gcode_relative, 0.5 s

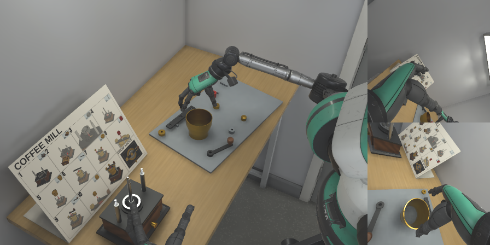R 407 -562 148, 2 -2 -100, 98 17 2, 96, tips 15 -12 123, 24 106 124, 6 106 126, -10 40 66, -21 39 59. L 499 56 396, -4 -98 17, -99 6 12, 96, tips 15 12 123, 21 -106 124, 4 -106 125, -13 -107 122, -28 -104 102. Base. Camera 448 534 1096, 1 -73 -69, -100 -1 0

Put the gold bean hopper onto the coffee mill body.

T1 G91 G1 X-0.2 Y-0.7 Z-7.7 A1.1 B1.0 C0.1 S96.0
